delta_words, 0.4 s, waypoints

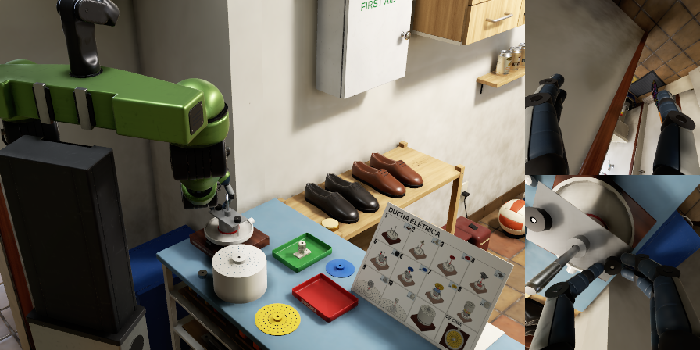R -174 1128 1801, -1 100 0, -99 -1 14, 24, tips 0 -21 145, 12 20 147, -12 19 147. L -855 1017 1924, -21 88 43, -37 33 -87, 126, tips 0 75 145, 12 -74 147, -12 -74 147. Base. Camera 2129, -1 49 87, 100 2 0

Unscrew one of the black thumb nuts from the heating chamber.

R right 2 up 2 ccw 2 close 15t500511498i500490498m500490498 L right 0 B500500500
